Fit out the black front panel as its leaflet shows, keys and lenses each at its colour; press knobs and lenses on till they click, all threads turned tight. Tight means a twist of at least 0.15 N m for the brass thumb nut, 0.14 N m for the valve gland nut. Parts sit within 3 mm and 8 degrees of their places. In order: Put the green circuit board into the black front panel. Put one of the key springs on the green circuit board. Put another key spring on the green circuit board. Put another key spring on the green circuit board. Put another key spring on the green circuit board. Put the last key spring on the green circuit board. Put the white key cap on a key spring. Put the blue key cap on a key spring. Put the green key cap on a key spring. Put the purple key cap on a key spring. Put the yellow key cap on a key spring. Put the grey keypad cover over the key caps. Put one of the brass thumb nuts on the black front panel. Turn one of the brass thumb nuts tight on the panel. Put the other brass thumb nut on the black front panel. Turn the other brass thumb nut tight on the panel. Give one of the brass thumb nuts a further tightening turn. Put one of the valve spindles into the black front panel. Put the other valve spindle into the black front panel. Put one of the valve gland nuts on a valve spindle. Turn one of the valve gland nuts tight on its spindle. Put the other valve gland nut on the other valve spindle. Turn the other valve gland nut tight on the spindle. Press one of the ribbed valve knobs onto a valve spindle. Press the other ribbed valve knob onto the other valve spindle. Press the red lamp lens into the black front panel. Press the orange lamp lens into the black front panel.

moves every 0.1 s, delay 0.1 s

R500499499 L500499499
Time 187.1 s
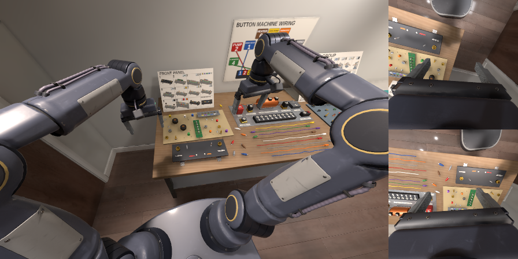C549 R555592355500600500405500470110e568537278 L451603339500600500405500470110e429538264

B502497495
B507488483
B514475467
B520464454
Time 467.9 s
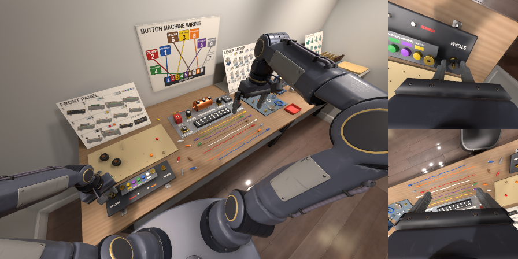C549 R555591356500600500405500470110e568537279 L404664291500600500445500416033e403543244

L500500499500446500500
L500499499500447500500
L500499499500447500500
L501499499501446500500
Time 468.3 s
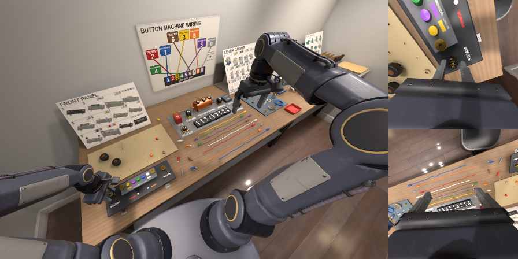C549 R555591356500600500405500470110e568537279 L403664291500600500522500402033e406542245

L500500499501445500500
L500500499500449500500
L500499500500470500500
L501499499500488500500
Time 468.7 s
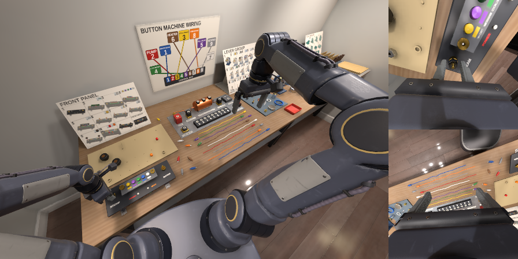C549 R555591356500600500405500470110e568537279 L403664291500600500582500443033e407541247

hold
L500500499500500500467
hold
hold
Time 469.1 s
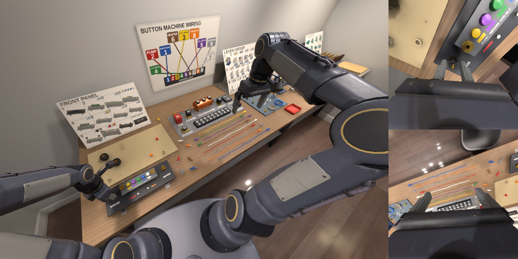C549 R555591356500600500405500470110e568537279 L403664291500600500585500447033e407541247

hold
hold
hold
L500499499501504500500
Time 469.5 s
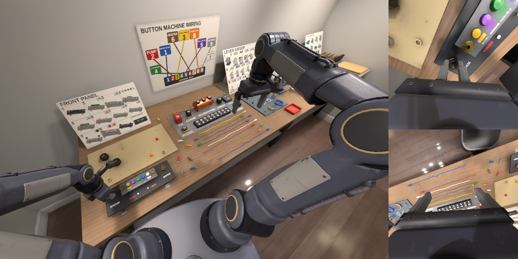C549 R555591356500600500405500470110e568537279 L403664291500600500585500447021e407541247

L500499499500523500500
L500499499500543500500
L500499499500552500500e493503495
L500499499500554500500
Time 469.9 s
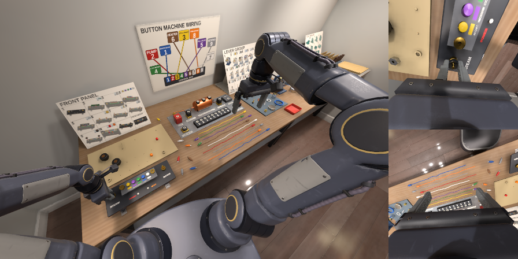C549 R555591356500600500405500470110e568537279 L403664291500600500546500411021e406541246

L500499499500553500500
L500499499500553500500
L500499499500553500500
L500499499500554500500
